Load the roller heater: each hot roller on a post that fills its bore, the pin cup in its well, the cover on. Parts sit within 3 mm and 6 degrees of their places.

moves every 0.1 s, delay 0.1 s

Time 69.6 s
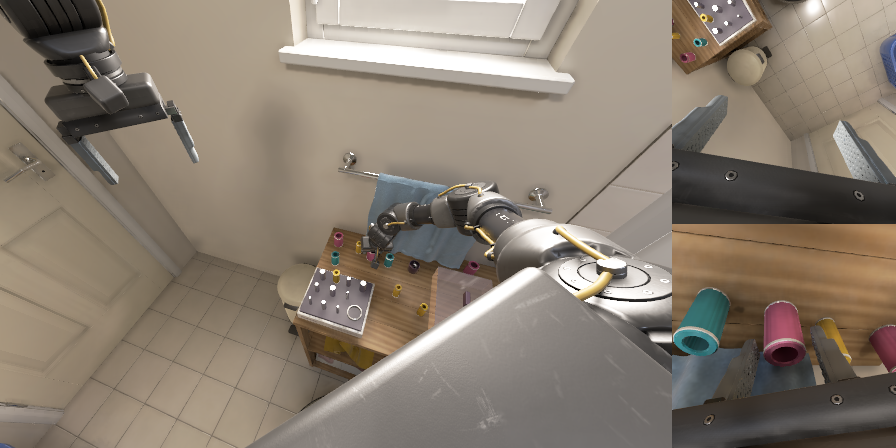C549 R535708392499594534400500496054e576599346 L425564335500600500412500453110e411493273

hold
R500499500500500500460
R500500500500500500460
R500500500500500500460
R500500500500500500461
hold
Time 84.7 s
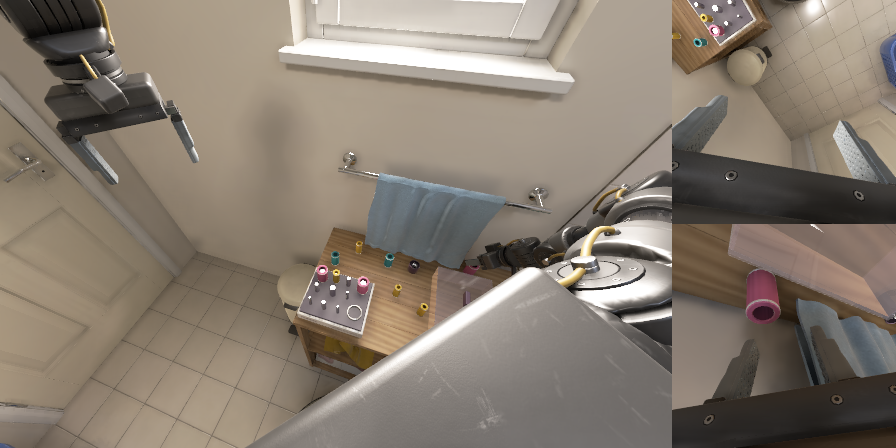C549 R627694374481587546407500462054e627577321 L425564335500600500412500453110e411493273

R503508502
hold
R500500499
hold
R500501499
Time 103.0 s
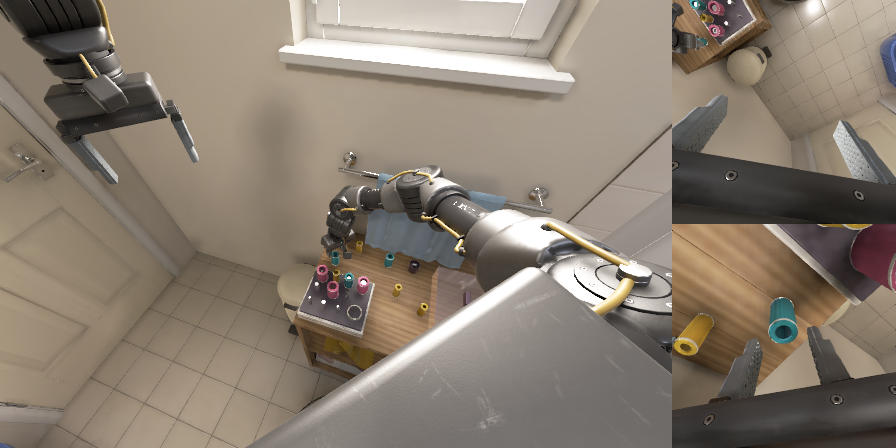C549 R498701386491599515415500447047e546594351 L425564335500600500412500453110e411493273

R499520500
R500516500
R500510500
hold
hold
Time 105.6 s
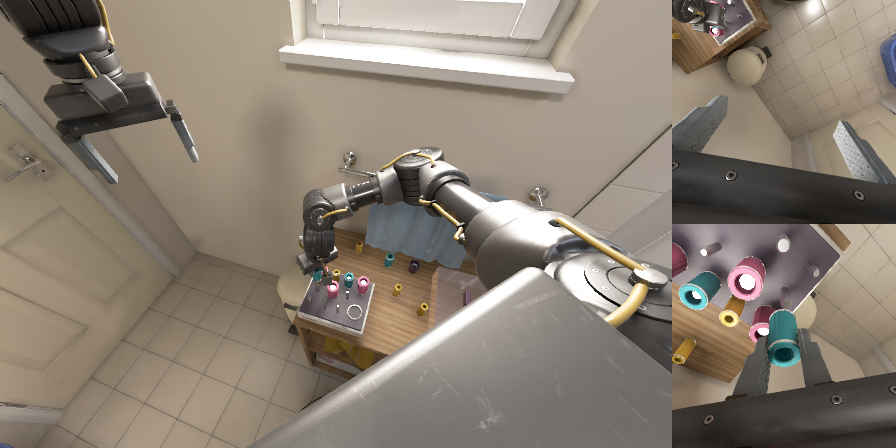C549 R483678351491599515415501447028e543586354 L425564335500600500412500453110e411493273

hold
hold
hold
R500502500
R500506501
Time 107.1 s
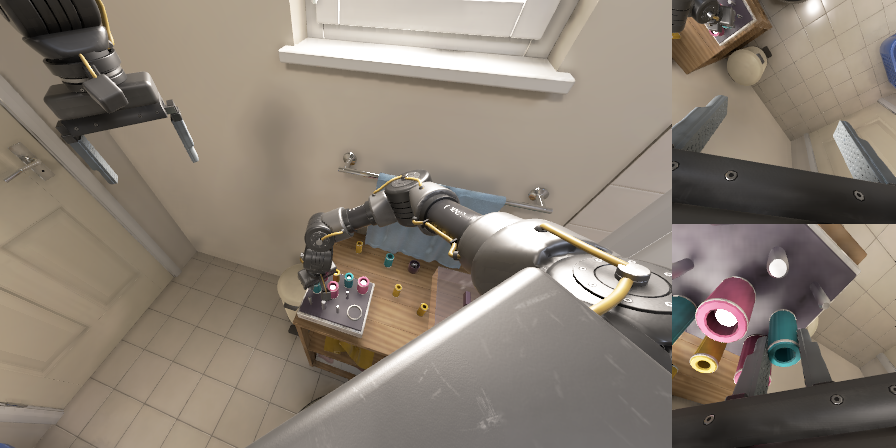C549 R482695350491599515415500447028e541595350 L425564335500600500412500453110e411493273

R500501500
hold
hold
R500501500499500500513
hold
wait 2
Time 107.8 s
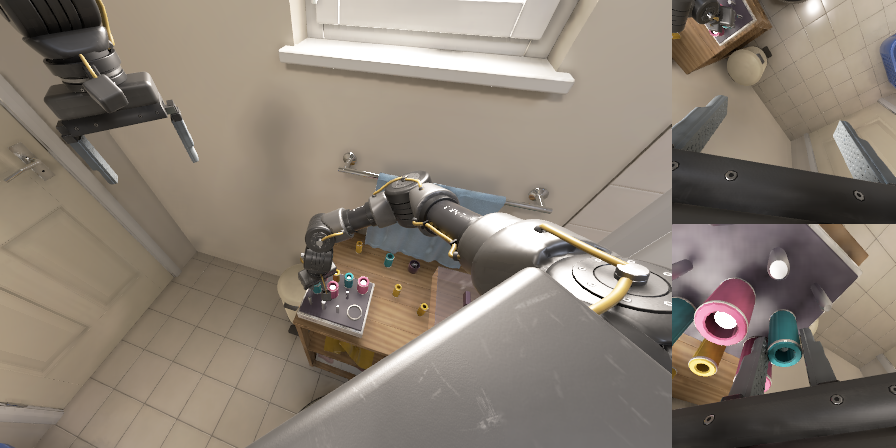C549 R482695350491599514415500447041e541595350 L425564335500600500412500453110e411493273

R500493500
R501480500
R505471503501501501500
R514470507501502501500
R527478513502504501500e528482510
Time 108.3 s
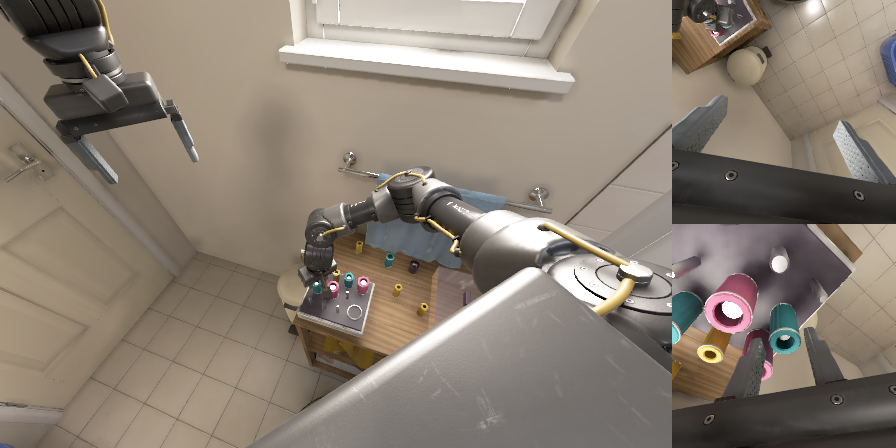C549 R484688351490598515415499447041e546591353 L425564335500600500412500453110e411493273

R541487520502506501500
R550496525503507501500
R555503527503508502500
R555508528504508502500e554496495
R555510527504508502500e550495493
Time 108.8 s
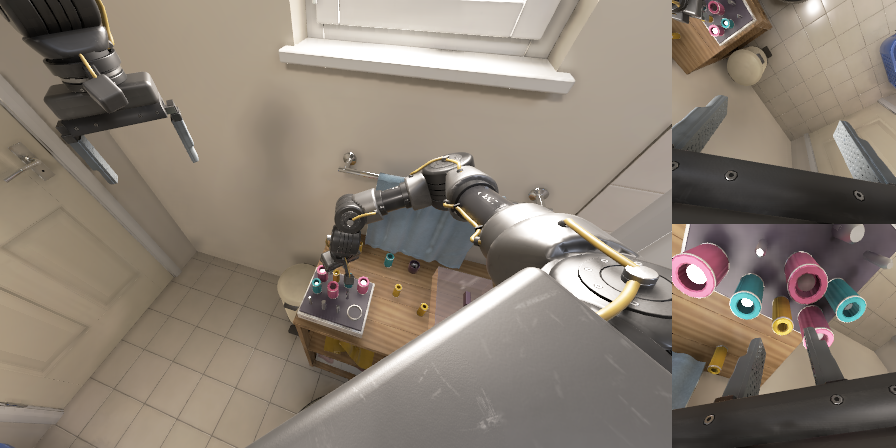C549 R505684361490597520410500457041e569586354 L425564335500600500412500453110e411493273

R554510527504508501500
R554510527504508501500
R555511527504508501500
R554510527504508502500e539495486
R553511526504507501500e532496487
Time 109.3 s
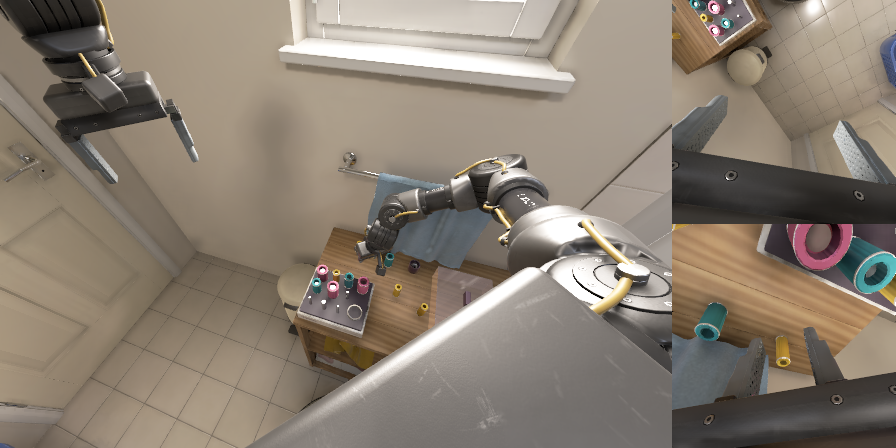C549 R532689374491596528405500470041e590584348 L425564335500600500412500453110e411493273

R550511525504507501500e526497488
R539514519503506501500e517501491
R524516513
R511515506501501500500
R504508502
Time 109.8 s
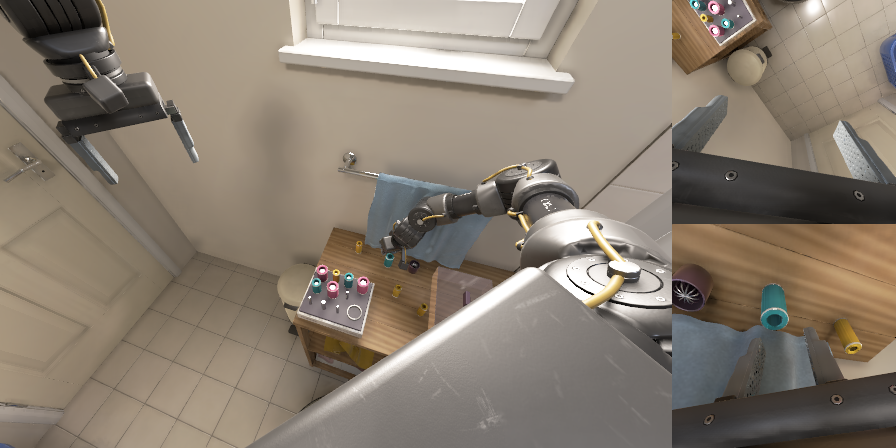C549 R550696384492594533402500478041e596585344 L425564335500600500412500453110e411493273

hold
R500500499
hold
hold
hold
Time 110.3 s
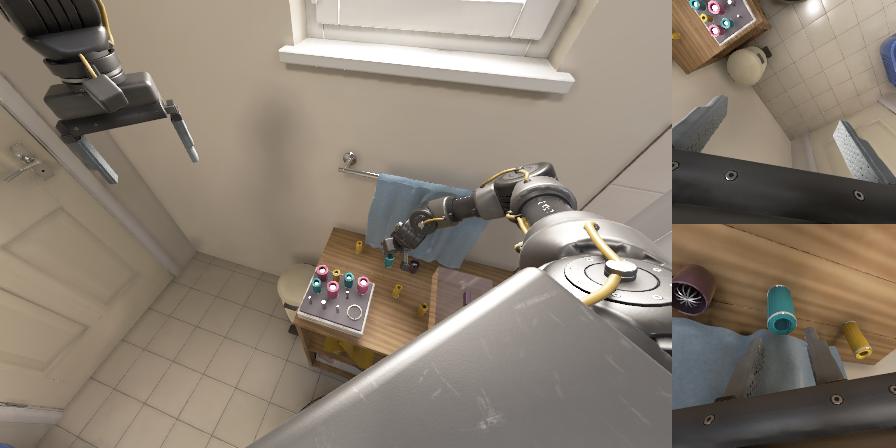C549 R551697384493594533402500479041e596586344 L425564335500600500412500453110e411493273

R499506500500500500506
R499513499
R499519499
R500520500
R500518500501501500500
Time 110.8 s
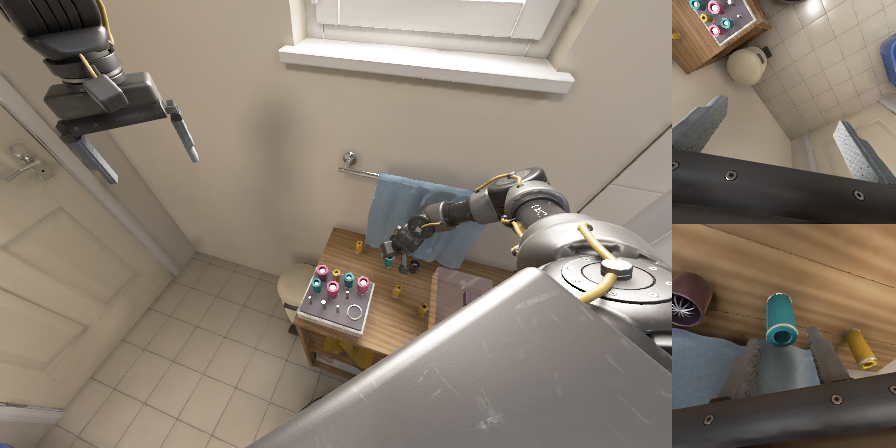C549 R551704384493594533402500479047e594590344 L425564335500600500412500453110e411493273

R500513500
R500507499
hold
hold
hold
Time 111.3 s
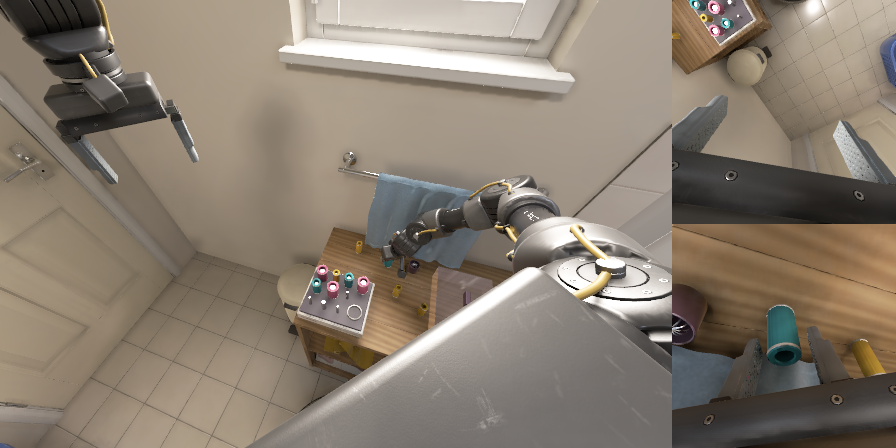C549 R551707384493594534402500479047e592593343 L425564335500600500412500453110e411493273

R500500500500500500460
R500500500500500500460
R500500500500500500460
R500499500500500500461
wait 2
R499493499500499500500
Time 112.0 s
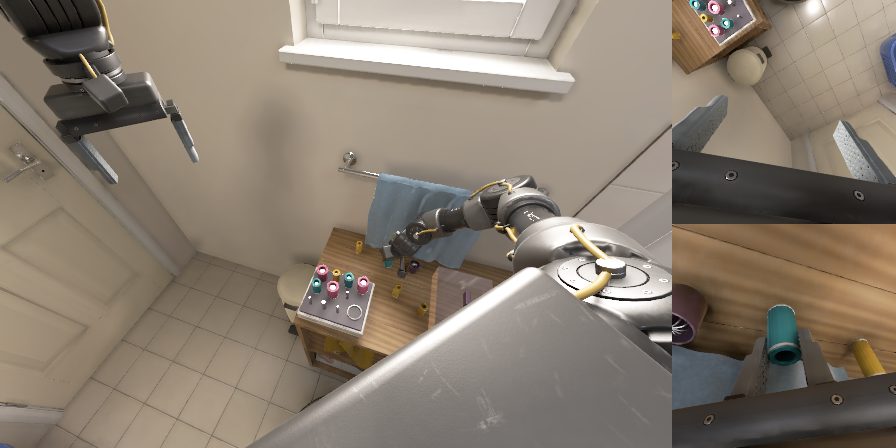C549 R551707384493594534402500479030e592593343 L425564335500600500412500453110e411493273

R497482498
R493470495500498500500
R487462489500496500500e511476505
R479459483500493500500
R471461477499491500500
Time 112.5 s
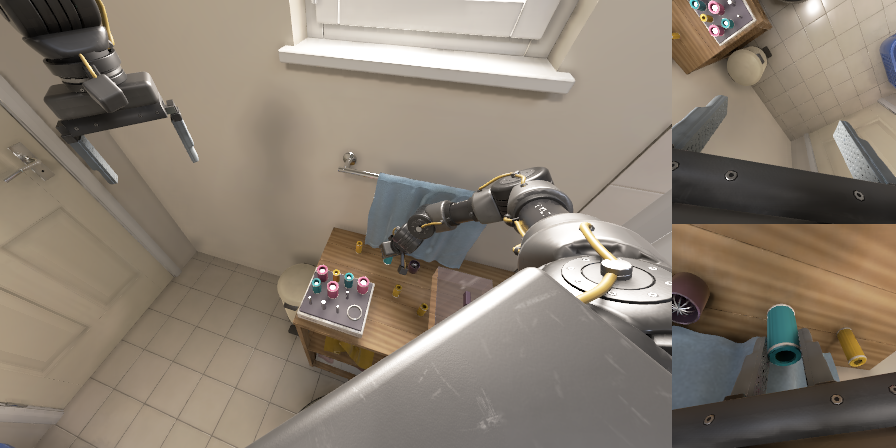C549 R547695381492594534403500475030e597584344 L425564335500600500412500453110e411493273

R465466472499489500500
R460471469500488500500
R458476467500487500500e484495510
R457480467500486500500e478497512
R457483466499486500500e473500512
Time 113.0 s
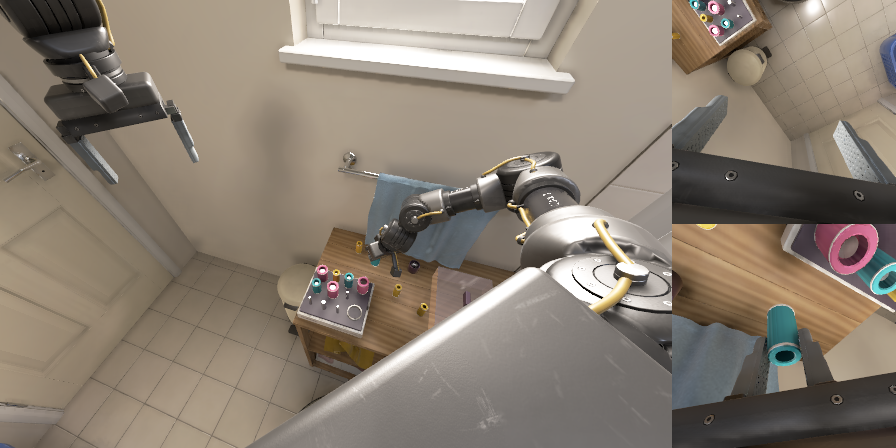C549 R529680367485594531410500457030e593580348 L425564335500600500412500453110e411493273

R455485464499486500500e468503512
R455486464500485500500e462503512
R455488464500485500500
R454491463500485500500
R455495464500486500500
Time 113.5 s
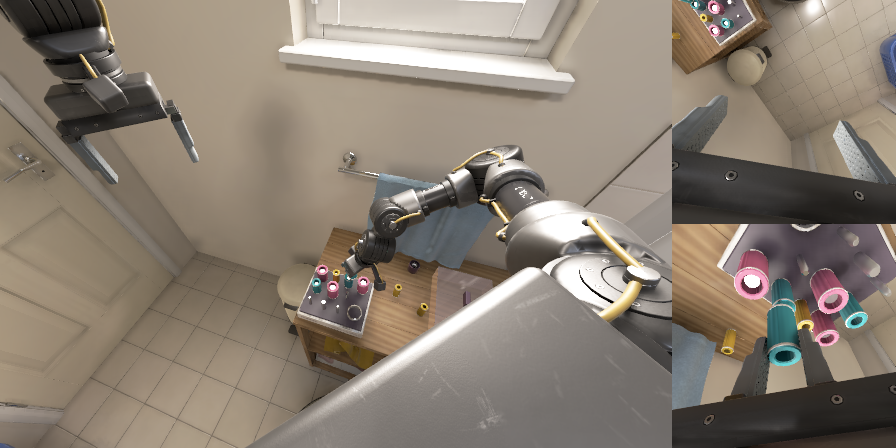C549 R507673350478594526423500436030e575582354 L425564335500600500412500453110e411493273

R457501466500487500500
R462510469500488500500e456514500
R471517476500490500500
R483521486500494500500
R493518493
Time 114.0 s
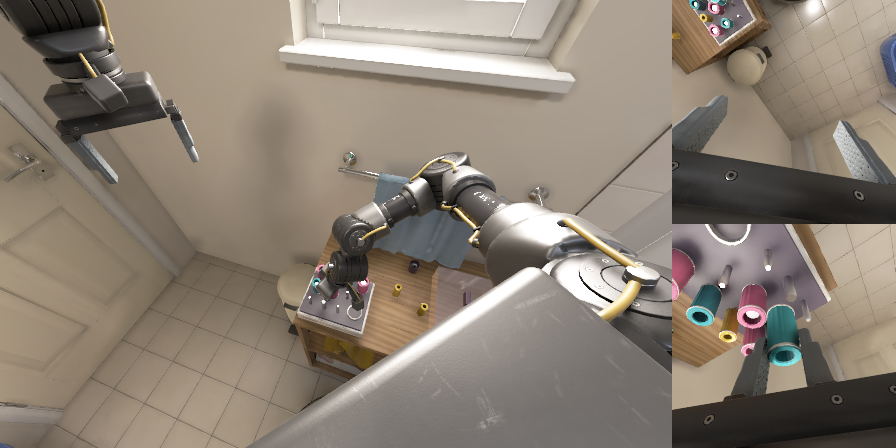C549 R490677335473594522438500422030e557589354 L425564335500600500412500453110e411493273

R498510498
R500503499
hold
hold
R500503500499499499500
